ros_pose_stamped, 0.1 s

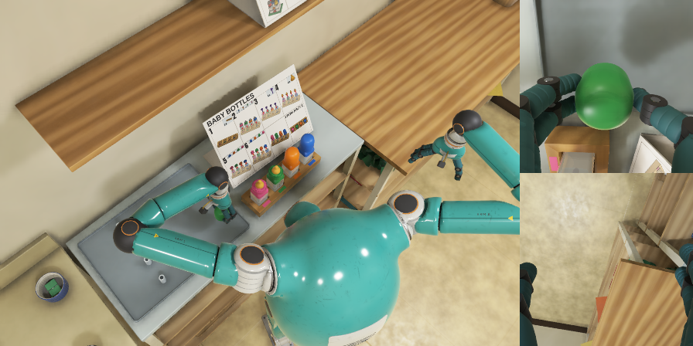R 150 -429 282, 0 0 -100, 75 66 0, 126, tips 0 -75 146, 12 74 147, -12 74 147. L 320 239 82, -1 1 -100, 91 42 0, 42, tips 0 29 145, 12 -30 146, -12 -30 146. Base. Camera -305 346 1453, 46 -18 -87, -34 -94 2
right_pose: {position: {x: 0.1504, y: -0.4291, z: 0.2816}, orientation: {x: 0.412, y: 0.911, z: -0.001, w: 0.003}}
right_gripper: {position: 0.1261}
right_thumb: {thumb_x: 0.0000, thumb_y: -0.0749, thumb_z: 0.1456}
right_index: {index_x: 0.0115, index_y: 0.0736, index_z: 0.1467}
right_middle: {middle_x: -0.0115, middle_y: 0.0736, middle_z: 0.1467}
left_pose: {position: {x: 0.3196, y: 0.2390, z: 0.0818}, orientation: {x: -0.539, y: -0.842, z: -0.001, w: 0.005}}
left_gripper: {position: 0.0423}
left_thumb: {thumb_x: 0.0000, thumb_y: 0.0294, thumb_z: 0.1448}
left_index: {index_x: 0.0115, index_y: -0.0295, index_z: 0.1463}
left_middle: {middle_x: -0.0115, middle_y: -0.0304, middle_z: 0.1462}
base: {forward: 0.0000, left: 0.0000, turn_left: 0.000}

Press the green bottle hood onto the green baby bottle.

right_pose: {position: {x: 0.1506, y: -0.4293, z: 0.2814}, orientation: {x: 0.412, y: 0.911, z: -0.001, w: 0.003}}
left_pose: {position: {x: 0.3263, y: 0.2140, z: 0.1335}, orientation: {x: -0.539, y: -0.842, z: 0.001, w: 0.006}}
left_gripper: {position: 0.0277}
left_thumb: {thumb_x: 0.0000, thumb_y: 0.0007, thumb_z: 0.1338}
left_index: {index_x: 0.0115, index_y: -0.0057, index_z: 0.1394}
left_middle: {middle_x: -0.0115, middle_y: -0.0055, middle_z: 0.1392}
base: {forward: -0.0001, left: -0.0002, turn_left: 0.000}
